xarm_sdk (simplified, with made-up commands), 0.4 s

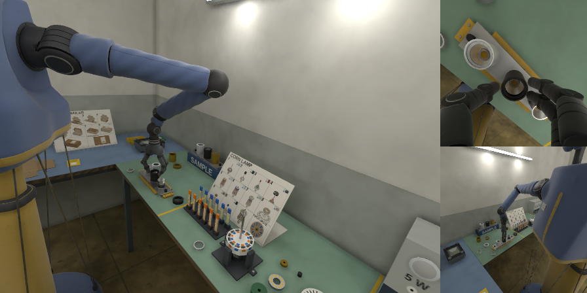R 375 -496 84, 0 -1 -100, -23 -97 1, 54, tips 0 -39 176, 15 37 178, -15 38 178. Base. Camera -833 -720 730, 93 -12 -36, -9 -99 10
arm.set_servo_cartesian([375.5, -496.0, 83.8, 179.7, -0.1, -13.3])
arm.set_gripper_position(303)
arm.move_thumb(0.0, -39.2, 176.3)
arm.move_index(15.2, 37.3, 177.6)
arm.move_middle(-15.2, 37.8, 177.9)
base.move(0.0, 0.0, 0.0)

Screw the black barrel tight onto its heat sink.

arm.set_servo_cartesian([375.5, -496.5, 84.4, 179.7, -0.1, -4.3])
arm.set_gripper_position(249)
arm.move_thumb(0.0, -32.2, 175.4)
arm.move_index(15.2, 31.8, 177.7)
arm.move_middle(-15.2, 30.9, 178.0)
